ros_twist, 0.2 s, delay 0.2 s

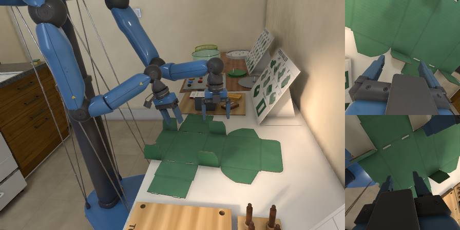R 402 -34 917, 30 2 -95, 93 -23 29, 56. L 567 58 901, 1 -9 -100, -96 -27 2, 94. Base. Camera 753 -875 1426, -35 81 -47, 94 33 -11

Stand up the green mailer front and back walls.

right_twist: {linear: {x: -0.156, y: 0.008, z: -0.131}, angular: {x: -0.06, y: -0.05, z: 0.15}}
right_gripper: {position: 0.056}
left_twist: {linear: {x: 0.001, y: 0.002, z: -0.009}, angular: {x: 0.01, y: 0.00, z: -0.06}}
left_gripper: {position: 0.094}
cmd_vel: {linear: {x: 0.000, y: 0.000}, angular: {z: 0.00}}
